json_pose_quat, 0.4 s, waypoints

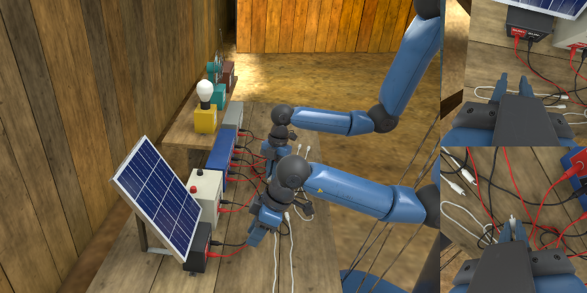R 477 -140 59, 8 15 -98, 90 -44 0, 12. L 511 223 124, 35 0 -94, 1 -100 0, 28. Base. Camera 482 859 769, 15 -84 -51, -99 -17 -1
{"right": {"position": [0.477, -0.140, 0.059], "rotation": [0.045, -0.846, -0.526, -0.074], "gripper": 0.012}, "left": {"position": [0.511, 0.223, 0.124], "rotation": [0.000, 0.984, 0.004, 0.178], "gripper": 0.028}, "base": [0.000, 0.000, 0.000]}

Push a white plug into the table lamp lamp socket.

{"right": {"position": [0.519, -0.149, 0.144], "rotation": [0.038, -0.946, -0.302, -0.110], "gripper": 0.000}}
